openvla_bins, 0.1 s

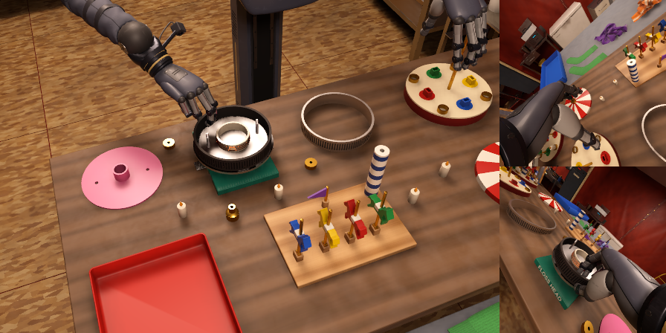R -100 -109 1104, 30 78 56, 72 20 -66, 19, tips 15 30 125, 23 64 125, 6 64 125, -10 40 66, -22 40 59. L 374 -233 965, 2 65 76, -36 -70 61, 96, tips 15 12 123, 21 -106 124, 4 -106 125, -13 -107 122, -28 -104 102. Base. Camera 833, -2 -65 -76

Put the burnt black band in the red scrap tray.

128 128 128 128 128 128 24 128 128 128 128 127 128 128 128 128 128 128 128 128 128 128 128 128 128 128 128 128 255 128 128 128 128 128 128 128 128 128 128 128 128 128 128 128 128 128 128
